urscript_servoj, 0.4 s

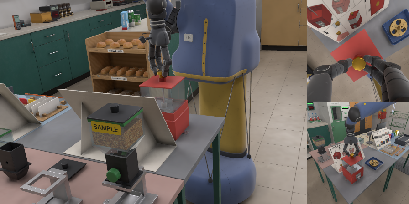R joints 138 1 -123 99 -51 42 -54, 686 154 274, 0 0 -100, -45 -90 0, 28, tips 0 -26 176, 15 25 178, -15 26 177. Torso joints 520. Base. Camera 1725 965 654, -71 -60 -36, -61 78 -9
servoj([2.4141, 0.0198, -2.1448, 1.7319, -0.8835, 0.7407, -0.9506])
rq_move(208)
set_thumb([0.000, -0.026, 0.176])
set_index([0.015, 0.025, 0.178])
set_middle([-0.015, 0.026, 0.177])
set_torso([0.520])
set_base([0.000, 0.000, 0.0000])

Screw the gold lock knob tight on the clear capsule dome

servoj([2.3315, 0.0565, -2.0322, 1.7109, -1.0550, 0.6917, -0.1682])
rq_move(233)
set_thumb([0.000, -0.003, 0.167])
set_index([0.015, 0.008, 0.172])
set_middle([-0.015, 0.009, 0.172])
set_base([0.000, 0.000, 0.0001])
